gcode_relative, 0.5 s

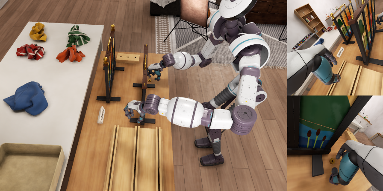R 552 -244 33, 0 0 -100, 72 -69 -1, 22, tips 24 29 133, 25 88 135, 9 54 93. L 759 383 254, 5 -6 -100, -68 73 -8, 40, tips 21 -28 153, 30 -88 155, 6 -89 155. Base. Camera 884 1494 1453, -11 -73 -67, -99 11 4

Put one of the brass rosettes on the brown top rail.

T1 G91 G1 X21.0 Y-11.6 Z-22.6 A0.0 B0.0 C0.0 S21.9
T2 G91 G1 X0.0 Y0.0 Z0.0 A0.0 B0.0 C0.0 S39.3
